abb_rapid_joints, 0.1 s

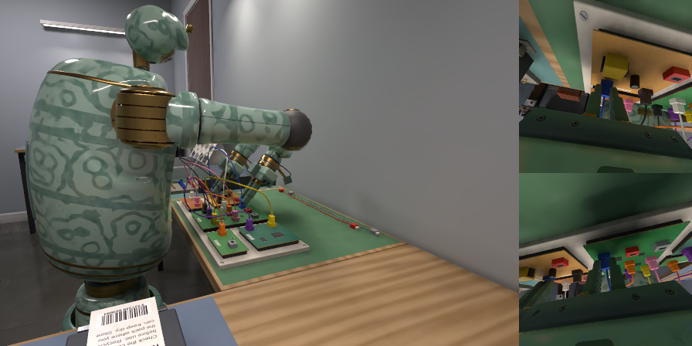R joints 99 2 -103 74 -89 110 32, 394 32 852, -62 0 -78, 0 -100 0, 15. L joints 109 40 -117 110 -89 102 28, 343 187 852, -62 1 -78, -1 -100 -1, 15. Torso joints 234. Base. Camera 48 -824 1121, 41 89 -20, 91 -42 1
T_ROB_R: MoveAbsJ [98.6,2.1,-103.0,73.5,-89.3,109.6,31.8], vmax, fine, tool0;
T_ROB_R: g_MoveTo 14.9;
T_ROB_L: MoveAbsJ [109.3,40.0,-117.1,110.0,-88.8,101.6,28.3], vmax, fine, tool0;
T_ROB_L: g_MoveTo 14.8;
Set_torso [234.0];
Set_base [0.0,0.0,0.0];

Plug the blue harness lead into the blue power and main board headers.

T_ROB_R: MoveAbsJ [98.3,2.2,-103.3,74.0,-89.9,108.9,32.5], vmax, fine, tool0;
T_ROB_R: g_MoveTo 0.0;
T_ROB_L: MoveAbsJ [109.0,40.3,-117.1,110.5,-89.4,100.4,29.1], vmax, fine, tool0;
T_ROB_L: g_MoveTo 0.0;
Set_torso [232.8];
Set_base [0.0,-0.1,0.0];
